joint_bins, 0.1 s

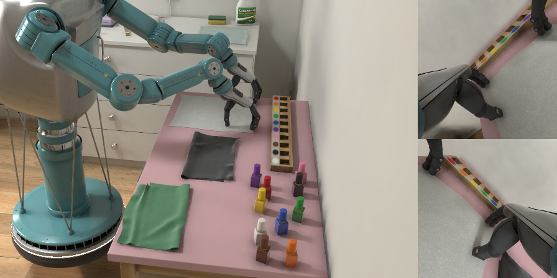R joints 69 9 -50 65 21 -71 41, 694 -91 776, 1 0 -100, 100 1 1, 67, tips 15 6 124, 21 88 125, 4 88 125. L joints 66 9 -45 67 18 -73 38, 692 106 775, 0 0 -100, -100 -1 0, 67, tips 15 -6 125, 21 -88 125, 4 -88 125. Torso joints 199. Base. Camera 761 -1538 1560, -10 86 -51, 99 13 3

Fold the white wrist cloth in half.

128 128 128 127 128 129 128 177 128 128 128 128 128 128 128 128 128 128 128 128 127 128 129 128 178 128 128 128 128 128 128 128 128 128 128 128 128 128
